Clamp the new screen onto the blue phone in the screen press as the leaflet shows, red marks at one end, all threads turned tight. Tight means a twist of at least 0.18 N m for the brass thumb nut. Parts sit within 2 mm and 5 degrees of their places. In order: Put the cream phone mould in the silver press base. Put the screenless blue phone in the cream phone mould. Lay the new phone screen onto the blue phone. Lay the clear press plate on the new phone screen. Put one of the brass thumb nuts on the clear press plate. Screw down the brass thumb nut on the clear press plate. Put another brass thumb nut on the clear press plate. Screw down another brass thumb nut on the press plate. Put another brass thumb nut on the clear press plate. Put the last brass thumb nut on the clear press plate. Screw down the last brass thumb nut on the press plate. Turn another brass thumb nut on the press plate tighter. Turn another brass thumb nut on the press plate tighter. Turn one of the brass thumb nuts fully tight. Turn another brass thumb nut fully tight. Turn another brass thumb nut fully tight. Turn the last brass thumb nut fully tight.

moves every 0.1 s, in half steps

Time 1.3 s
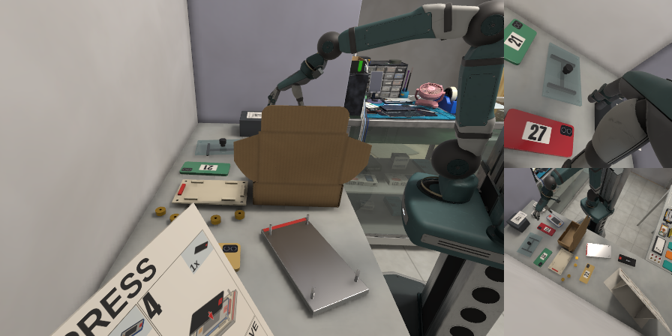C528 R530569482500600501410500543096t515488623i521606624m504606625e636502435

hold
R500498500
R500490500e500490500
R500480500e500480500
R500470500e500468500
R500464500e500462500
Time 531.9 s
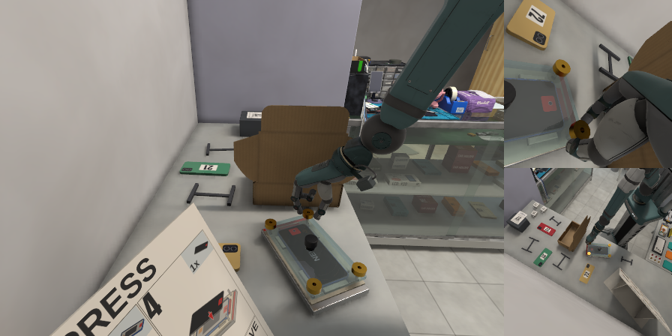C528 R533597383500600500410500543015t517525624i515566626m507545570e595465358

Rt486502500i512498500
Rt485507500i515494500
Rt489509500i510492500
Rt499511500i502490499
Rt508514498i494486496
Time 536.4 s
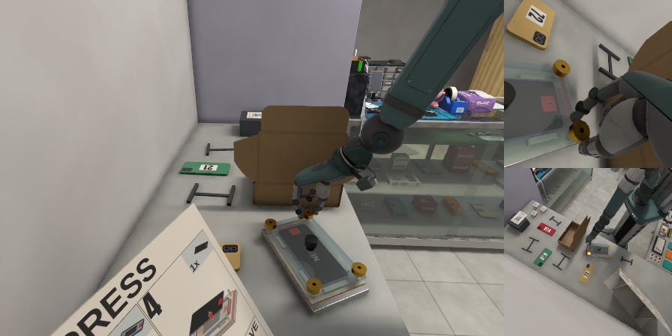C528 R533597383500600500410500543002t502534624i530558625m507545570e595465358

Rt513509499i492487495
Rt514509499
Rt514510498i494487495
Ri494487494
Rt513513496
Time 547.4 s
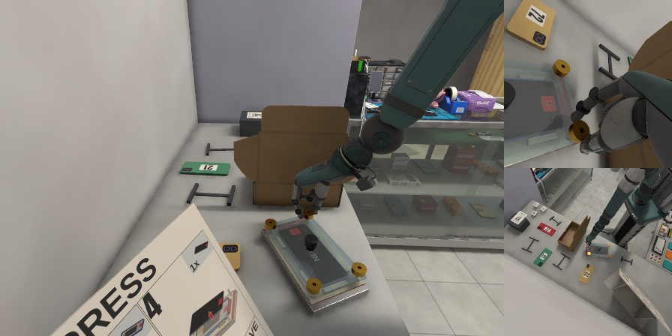C528 R533597383500600500410500543000t501537625i529558625m507544570e595465358

Rt514509499i493488496
Rt514508499
Rt514509498i493489495
Rt515510497
Rt516511496i493488494
Rt517512496
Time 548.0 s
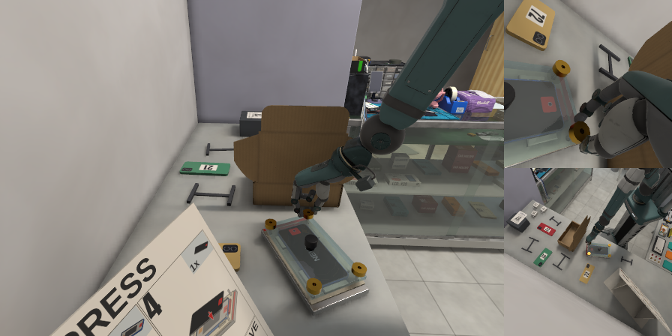C528 R533597383500600500410500543001t502536623i523560625m507544570e595465358

Rt517513496i495487495
hold
Rt517513496
Rt513494502i497504501
Rt513491502i497507501
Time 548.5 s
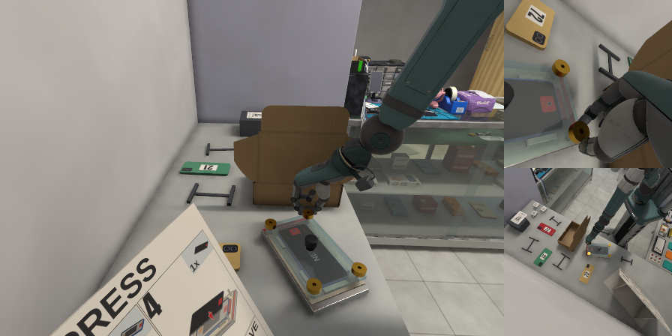C528 R533597384500600500410500543004t503534623i517562625m507544570e595465358

Rt512491502i498507500
Rt502497500i504504499
Rt490501500i510499500
Rt485506500i514495500
Rt486508500i512493500
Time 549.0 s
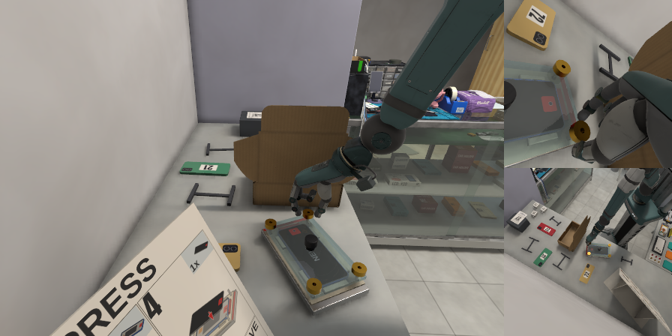C528 R533597383500600500410500543013t505527625i525566626m507544570e595465358

Rt496510500i505491499
Rt506513499i496487497
Rt513516498i492484495
Rt515510499i493488496
hold
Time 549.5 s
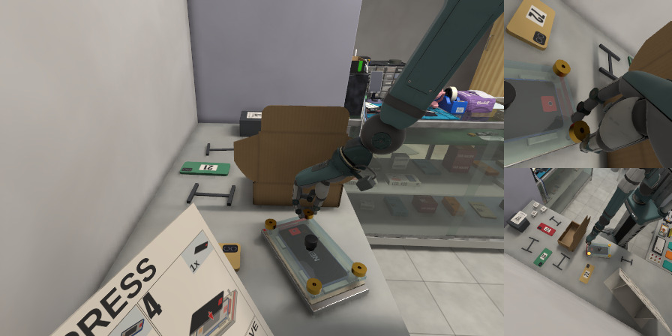C528 R533597383500600500410500543000t501537625i529558625m507544570e595465358

Rt514509498i493489495
Rt514510497
Rt515511496i493488494
Rt517512496i494488495
Rt517513496i494487495
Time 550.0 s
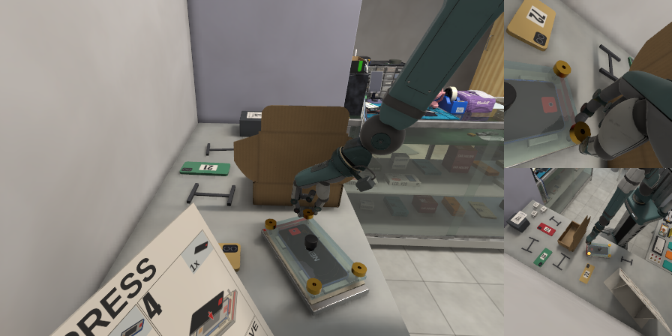C528 R533597383500600500410500543002t503535623i522560625m507544570e595465358

Rt517514496
Ri498486495
Rt512513496i499487495
Rt512505499i499494498
Rt512495501i498504500
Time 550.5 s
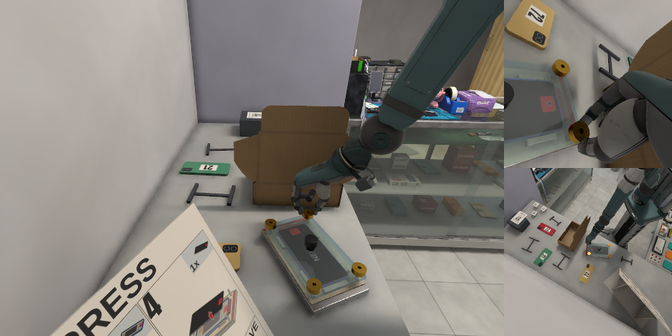C528 R533597384500600500410500543003t504534623i516561625m507544570e595465358

Rt512491501i498508500
Ri499507500
hold
Rt500499500i501501500
hold
